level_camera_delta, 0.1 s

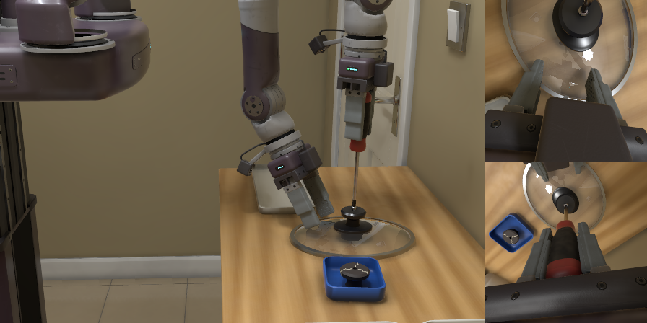R 192 278 1040, -1 100 1, 50 0 86, 30. L 135 445 1073, 44 86 -26, -49 -1 -87, 56. Base. Camera 476, 0 31 95, 100 0 0

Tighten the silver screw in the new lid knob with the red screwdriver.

R502504500501562500470 L499509501502500500501 B500500500
